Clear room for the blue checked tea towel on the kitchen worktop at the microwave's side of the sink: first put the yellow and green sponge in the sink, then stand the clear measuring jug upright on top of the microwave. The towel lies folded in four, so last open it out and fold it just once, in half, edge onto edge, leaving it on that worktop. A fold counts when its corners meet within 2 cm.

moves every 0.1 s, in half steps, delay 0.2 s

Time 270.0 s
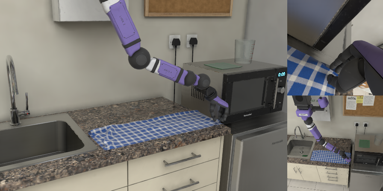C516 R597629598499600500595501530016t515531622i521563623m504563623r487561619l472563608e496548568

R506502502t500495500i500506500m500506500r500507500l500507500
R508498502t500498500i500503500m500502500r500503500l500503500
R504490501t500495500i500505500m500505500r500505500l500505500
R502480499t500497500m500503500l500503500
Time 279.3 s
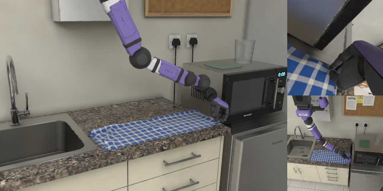C516 R597630598498600499595502530001t516543619i521558622m504560622r488561619l472563607e497547569

Rt505532479i499477490r500497500l501496500
Rm500492497r500497500
Rt506531478l500498500
Rt506532478i500475489m500491496r500498500l500498500
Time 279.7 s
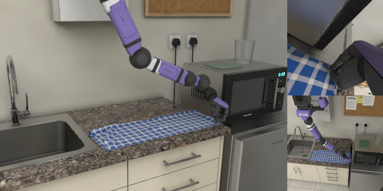C516 R597630598498600499595502530000t515545619i519558622m505555621r487555619l472556607e497547569

Ri500474489
Rr500499500
Rm501491496r500499500l500499500
Rt506532478m501490496r500498500l500499500
Rl500499500
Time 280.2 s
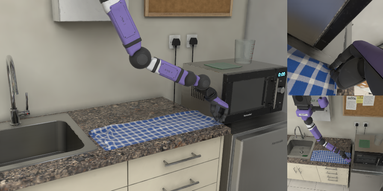C516 R597630598498600499595502530000t515547618i522557622m504555621r487552619l472554607e497547569

R500494500l500499500
R500484500i498474488m501490495
R500474500l500499500
R501472502
R503474503
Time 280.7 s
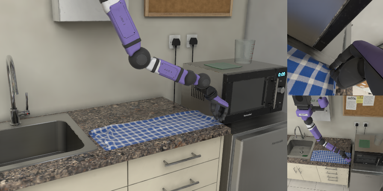C516 R597628598498600499595502530000t515547619i521558622m504555622r487551619l472553607e496548569

R505476504
R507476504
R509476505
R507480504
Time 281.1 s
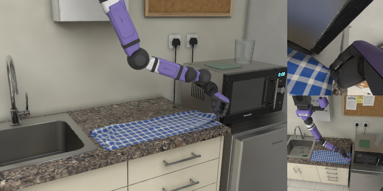C516 R597622599498600499595502530000t515547619i521558622m504555622r487550619l472552607e495548568

hold
R500498500
hold
hold
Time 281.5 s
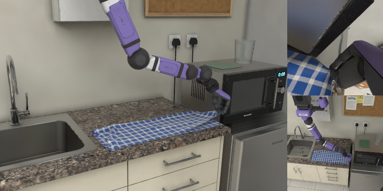C516 R598619599498600499595502530000t515547619i521558622m504555622r487550619l472552607e495548569

hold
hold
hold
R499508498502500492500
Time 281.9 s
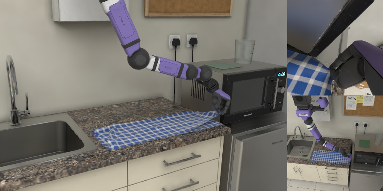C516 R598619599498600499595502530000t515547619i521558622m504555622r487550619l472552607e495548569

R497516497505498485500
R493522494507498483500
R497520495507498483500
R499520496508498481500
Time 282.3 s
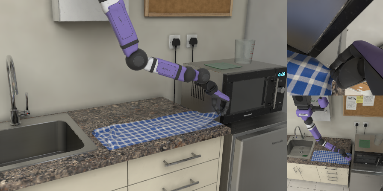C516 R598621599505600501595495531000t515547619i521558622m504555622r487550619l472552607e493549568

R495522496506498481500
R495522494505498483500
R495520494505498483500
R495520494507498483500
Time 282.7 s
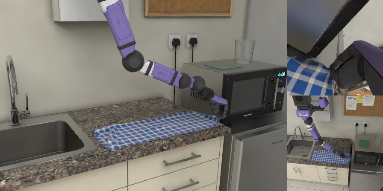C516 R598625598517598506593482532000t515547619i521558622m504555622r487550619l472552607e489551566

R495520496507498483500t506531479i498475489
R502510499503500489500t505523486i499480492m501493497r500502500l500502500
R506500502t502504498i499492498m501500500r500507500l500505501
R511494505501500498500t500488503i500503501m500506501r500511500l500510501
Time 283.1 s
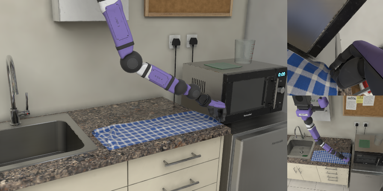C516 R598629597528595510590470532000t515547619i522558622m504555622r487551619l472552607e487551565

R510494503t501487503i501502500r500507500l500508501
R508496502t500482503i501507501m500510501r500508500l500509500
R506496502t500492502i500503501m500504501r500503500l499507500
R504496501t500492500i500507501m500506500r500507500l501506500
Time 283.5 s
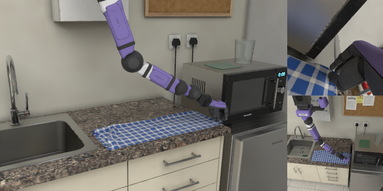C516 R599628598530595510590469532008t515537621i521560622m504560623r487560619l472561608e488551565

R504496501499500504500t500498500i500503500m500503500l501503500
R504494501495500515500t500495500i500506500m500506500r500507500l501505500
R503494503490500526500t500498500i500502500m500502500r500502500l500503500
R503494503488500534500t500495500i500505500m500505500r500505500l499506500
